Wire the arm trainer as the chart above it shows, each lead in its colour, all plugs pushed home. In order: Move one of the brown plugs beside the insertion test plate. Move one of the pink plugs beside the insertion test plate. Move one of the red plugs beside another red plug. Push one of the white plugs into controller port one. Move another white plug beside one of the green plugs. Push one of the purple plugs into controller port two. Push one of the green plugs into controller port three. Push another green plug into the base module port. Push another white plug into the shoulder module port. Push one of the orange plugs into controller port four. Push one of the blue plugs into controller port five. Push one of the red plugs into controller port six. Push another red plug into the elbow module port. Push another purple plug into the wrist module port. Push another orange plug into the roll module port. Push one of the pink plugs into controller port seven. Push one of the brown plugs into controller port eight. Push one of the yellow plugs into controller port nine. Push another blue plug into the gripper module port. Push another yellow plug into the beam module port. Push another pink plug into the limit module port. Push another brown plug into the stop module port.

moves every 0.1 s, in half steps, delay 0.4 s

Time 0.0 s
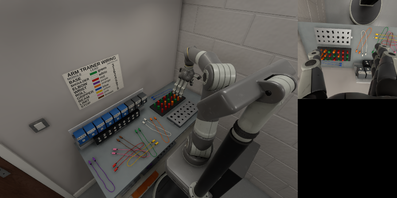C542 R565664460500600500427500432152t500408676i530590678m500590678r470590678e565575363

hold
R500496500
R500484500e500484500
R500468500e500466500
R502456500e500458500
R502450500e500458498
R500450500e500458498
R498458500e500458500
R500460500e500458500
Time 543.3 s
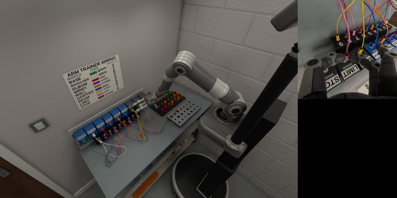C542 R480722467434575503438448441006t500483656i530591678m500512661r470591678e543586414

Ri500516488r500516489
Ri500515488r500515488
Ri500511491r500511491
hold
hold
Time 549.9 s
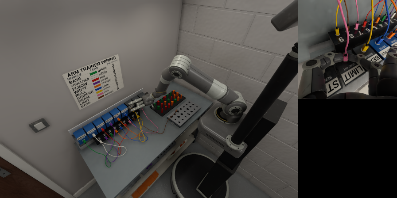C542 R473725473432573507438449441009t500478658i530622660m500510660r470622660e539593416

Ri500492505m500472480r500492505
Ri500495503r500493505
Ri500496502r500492505
Ri500494503
hold
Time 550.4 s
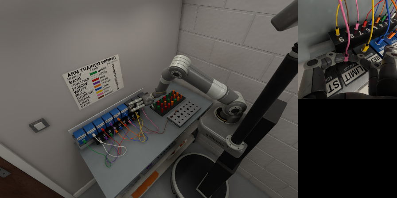C542 R473725473432573507438448441006t500481657i530611668m500510660r470615666e539593416

Ri500494503r500492505
Ri500494503
hold
Ri500496502
hold
R500500502
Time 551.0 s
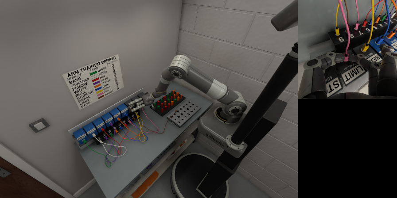C542 R473725473432573507438448441006t500481657i530601674m500510660r470613666e539593416

R498500504
R497500506
R495500509
R493500509
R491500511
R487500513
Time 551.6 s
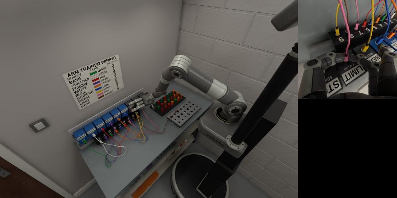C542 R473725473432573507439448441006t500481657i530595676m500510660r470613666e539593417

hold
R487500513
R489500513
R495500507
R498498502
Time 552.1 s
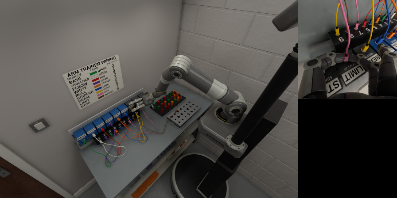C542 R473725473432573507439448440006t500481657i530595676m500510660r470614666e539593417

hold
hold
R498500504t500512494m500481488r500495503
Rt500503499m500495498r500499501
Rt500499500m500501500r500500501
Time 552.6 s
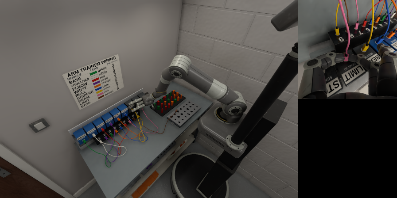C542 R473725473432573507439448441006t500481657i530595676m500510660r470613666e540593417

Rt500497500m500502500
Rt500496500m500502500r500499501
Rt500495500i500504498m500506499r500495503
Rt500491500i500516491m500512499r500505495
Rt500495500i500517490m500509500r500506495
Rt500500501i500516490r500508494
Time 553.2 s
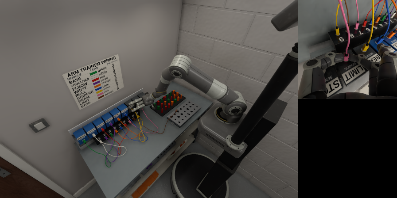C542 R473725473432573507438448441010t500479658i530595676m500513661r470614666e540593417

Rt500502500i500515489r500508494
Ri500511491
Rt500501500i500507494
R504498498t500501500
R513492493i500502498
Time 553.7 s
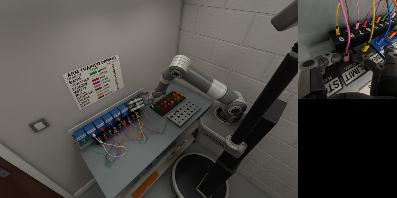C542 R473725474432573507438448441027t500472658i530612667m500523660r470620661e539593417

R525484487
R538472484
R546464483502502500500e526460479
R556464480502510498500r500502498e528456465
R560474475504518496500e525458453
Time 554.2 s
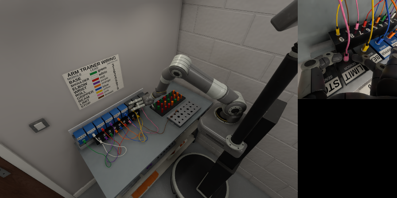C542 R474725473432573507438449441025t500474658i530624658m500523660r470623658e540592416

R555496468505526493500e513472438
R550514464505532489500e502490425
R546520465505536489500
R543520467505536489500
R541520471505536489500
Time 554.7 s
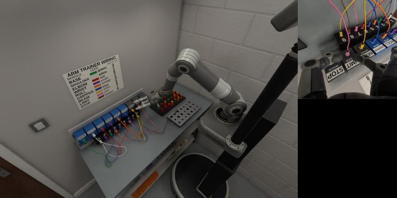C542 R487716468434574514433450444025t500474658i530624657m500523660r470623659e547581409

R539520474505536487500
R540520476505536487500
R542518477503536488500
R542518481503536488500
R541520485501534490500
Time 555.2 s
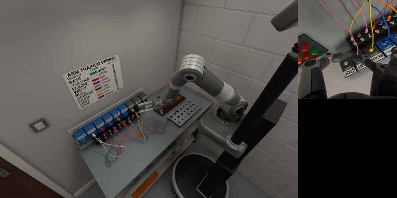C542 R500721459449578535415459467025t500474658i530624657m500523660r470623659e547580388

R541522489501534488500
R541522491501536488500
R541526491499536488500
R537528492497534488500
R536534494497534488500
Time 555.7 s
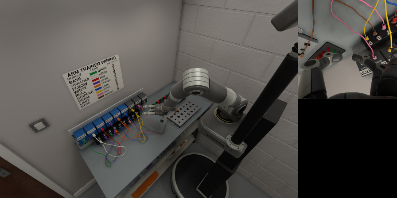C542 R512726454471582550405469497025t500474658i530624657m500523660r470623659e547586369

R534540494497534488500
R529546491495536490500
R523550491495534490500
R519554494493532491500
R515552494493530493500
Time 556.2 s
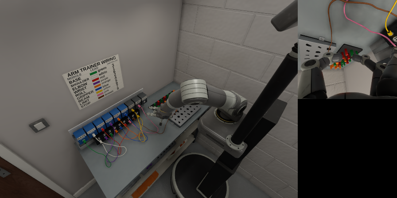C542 R524734452498584554407479529025t500474658i530624657m500523660r470623659e544594362

R513542494495522494500
R510528497498512496500
R504514498
R500504500498502500500
hold
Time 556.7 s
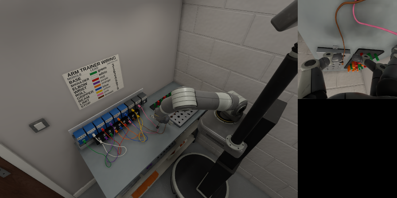C542 R531748449521586546419489558025t500474658i530624657m500523660r470623659e536606366

R500498500
hold
hold
R504508504
R507520507
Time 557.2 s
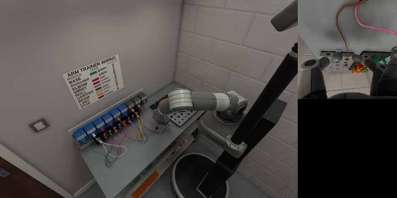C542 R532752449526586544423491563025t500474658i530624657m500523660r470623659e534610368

R507536511
R509548513
R509550511
R505544508
R502536502
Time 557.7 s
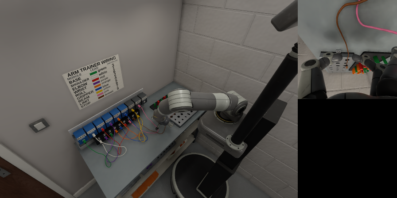C542 R533753450526586544423491563025t500474658i530624657m500523660r470623659e533611369

R500530500
R502518500
R500508500
Rt500499502
hold
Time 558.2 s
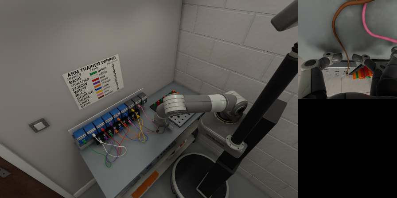C542 R534766452526586544423491563025t500474658i530624657m500523660r470623659e529622372

Rt500499503m500498500r500502498
Rt500503502m500495500
Rm500495500
Rt500503502m500495500
Rt500502502m500495500
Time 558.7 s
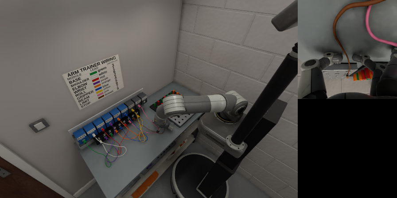C542 R535767452526586543423492563024t500476656i530624657m500523660r470623659e528623373

Rt500502502m500495500
Rt500502502m500495500
Rt500503501m500495500
Rt500503501m500495500
Rt500503501m500495500
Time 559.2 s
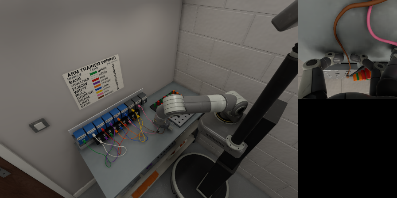C542 R535767452526586543423492563014t500479657i530624657m500517660r470622660e528623373

Rt500503502m500495500
Rt500503502m500494500
Rt500503501m500494499
Rt500500501m500497498
Rt500507496i500496503m500486491r500500499
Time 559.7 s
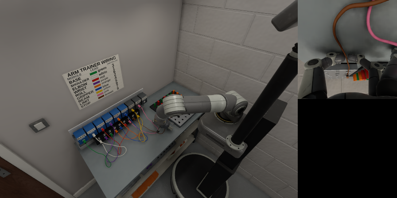C542 R535767452526586543423492563003t500483656i530624657m500509660r470622660e528623373

Rt500514492i500494505m500477483r500497503
Rt500518490i500492506m500472478r500494505
Rm500474480r500493505
Ri500492506m500475481r500493505
Ri500492506r500493505
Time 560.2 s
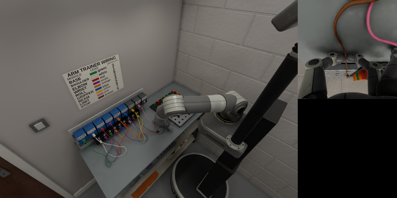C542 R534768452526586543423491563000t500485656i530623658m500505660r470620661e528623373

Rr500492505
hold
Ri500492506
Rr500495502
Rm500474480r500495502
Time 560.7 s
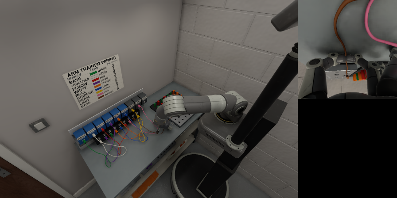C542 R534768452525586544423490563000t500487655i530621660m500503659r470610669e528623372

Rr500495502
Rt500516491r500494503
hold
Rr500496502
R502494500
R502480500
R504468496i500492506
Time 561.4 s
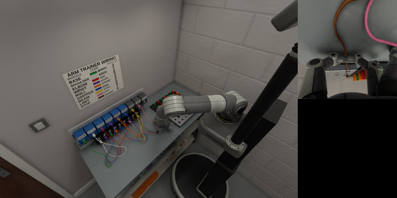C542 R534768452524586544423490563000t500487656i530620660m500504659r470597675e528623372

R503458490500504498500t500514492i500492505m500476483r500499500
R504454477500510500500t500511494i500492505m500481487r500496502
R504454463500516500500t500509496i500492505m500484490r500495502
R505456455500520498500t500510495i500492504m500482488r500498501
R505456453500522498500t500512494i500493504m500480486r500501499
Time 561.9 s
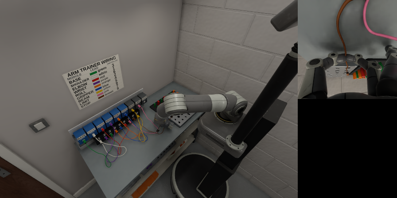C542 R534763451525586544423491563000t500487656i530612666m500504659r470595676e529619372

R500460450500520498500t500514492i500494503m500477483r500503499
R492466447500518500500t500516491i500495503m500475481r500503499
R479478438500514500500t500518489i500495503m500472478
R464488428500510498500t500518488m500471476
R465500439500506498500
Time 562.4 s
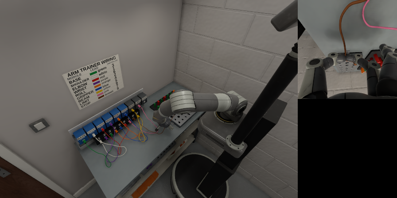C542 R536750440532586539435491575000t500486657i530600673m500504660r470592677e535609364

R464510452m500471477
R462512452500502500500t500517489
R460512446t500516490m500474480
R460514446500502500500t500514492i500499500m500476483r500499500
R460514450t500512493m500478485
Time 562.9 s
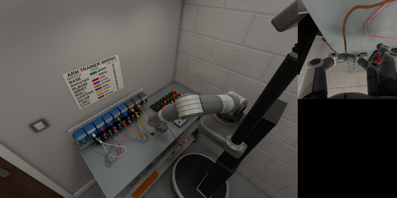C542 R529746424536586535442491581000t500488657i530594676m500505661r470594677e541606355

R462512450498502500500t500509495i500498501m500483489r500498501
R462512448t500508495i500499500m500484490r500499500
R467510455i500501500r500501500
R474508469500502500500t500509495
R486504481
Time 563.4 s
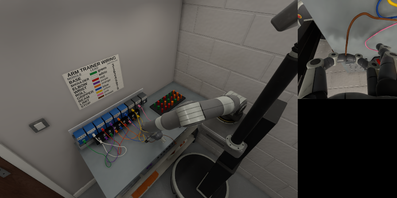C542 R518750410536586535444490582000t500487657i530593677m500505661r470593677e542612349

R495502492
hold
R500500502r500500499
hold
hold
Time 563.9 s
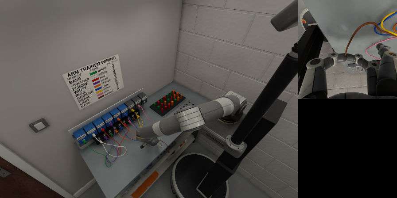C542 R511752401537586534445491583000t500487658i530594677m500504661r470594677e542617346

hold
hold
R503486506500498500500
R505470510e510480497
R508458515
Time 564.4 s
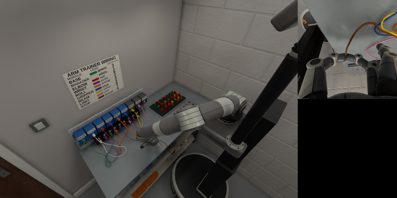C542 R511752401537586534445491583000t500487658i530594677m500504661r470594676e542617346

R508450517500498500500
R510446519
R510446521500498498500t500510495m500483489
R510446519500498498500
R508446521502498500500m500484489
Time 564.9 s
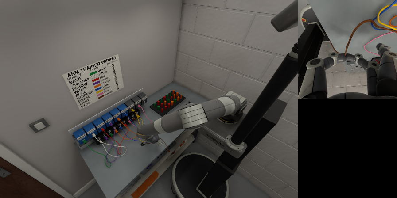C542 R513745404536587534444491582000t500487658i530594677m500504661r470594676e543612346

R508448521502498500500m500483489
R508450521500496498500
R507452525502496500500t500509495m500484489
R504458532504496500500m500484490
R502468536504494502500t500510495m500483489
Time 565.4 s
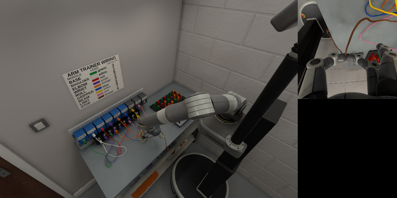C542 R515730409535587535442490581000t500487658i530594677m500505661r470594676e548600348

R498478540504494502500t500509495m500484490e504490504
R497488543504494502500e498500500
R495494543504494504500e496502502
R492500539507492505500e494504505
R492502539507492505500e494506505
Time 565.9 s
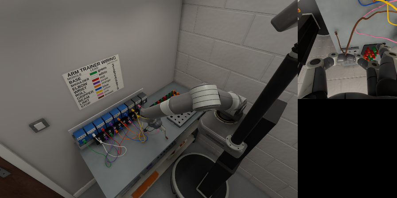C542 R516719417532586538439488578000t500487658i530594677m500505661r470594676e553591351

R494504535504494504500t500510494m500483488
R495504529504496504500t500509495m500484489
R496502517
hold
R500500500
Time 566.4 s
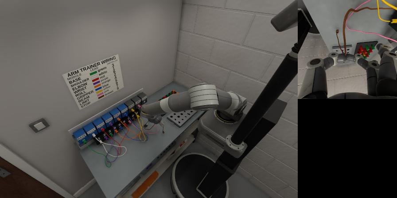C542 R514718429527585544434483573000t500487658i530594677m500505661r470594676e551591352

R500500500500498500500
hold
hold
hold
R513496513500498500500
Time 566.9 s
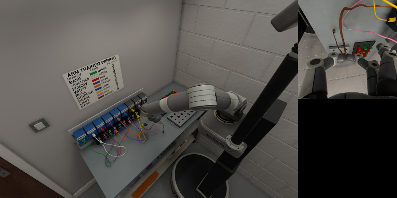C542 R513719432525585546433481572000t500487658i530594677m500505661r470594676e550592353

R525494525500494500500
R534494536500488500500
R538496538500484500500
R526510521500484500500t500510495m500483489
R508528499500486500500t500512493i500501499m500480486r500501500
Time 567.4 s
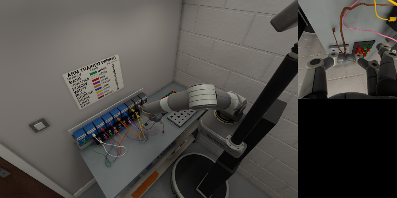C542 R515718434525585546432481571000t500487658i530594677m500505661r470594676e551592353

R487536477500490500500t500509495i500499500m500484489r500499501
R476538464502494500500r500499501
R472538461500496500500i500501500
R471538459500496502500i500501500
R472536461500496502500t500510495m500483489r500501500
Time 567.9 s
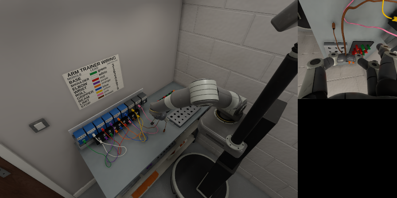C542 R521722438519585549423481561000t500487658i530594676m500505661r470595676e552588356

R474538461500496500500t500509495m500484489
R478538462498496500500
R482538464498494500500
R486536465500492502500
R490538465500492502500
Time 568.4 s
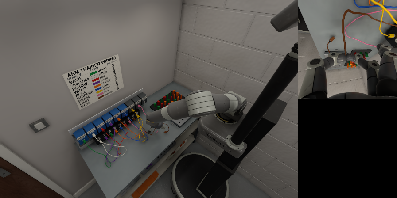C542 R513732428516585550421481558000t500487658i530595676m500505661r470594677e549598349

R492538467498492500500
R497536472498492500500
R499536474500490500500
R501536472500490500500
R501534472500490502500
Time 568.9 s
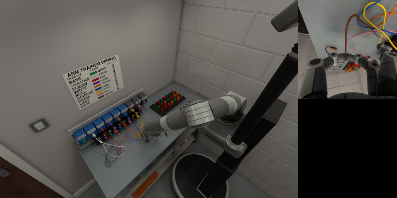C542 R508743417513585551417481553000t500487658i530595677m500505661r470595677e548606344

R503534475500490502500
R504532477498492500500
R504526481498494500500
R501514490500496500500
R502504496500498500500
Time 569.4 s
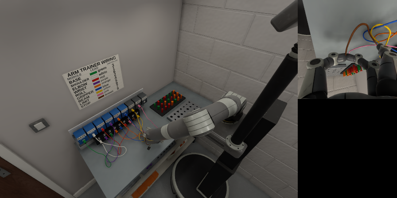C542 R508753410508585552413481545000t500487658i530595677m500505661r470595677e548614339

hold
hold
Rm500485490r500500499
R500500500t500504497i500508496m500493493r500508496
Rt500494500i500517491m500507497r500517491
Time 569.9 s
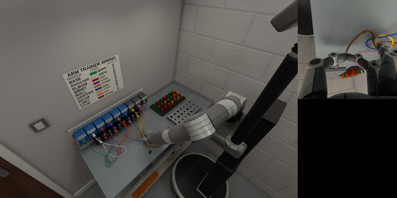C542 R509758406506585552411481542000t500487658i530595677m500505661r470595677e549618336

Rt500488500i500521487m500517499r500522487
Rt500487501i500518488m500517499r500518488
Ri500514489m500513500r500513490
Rt500496500i500509492m500505500r500508493
hold
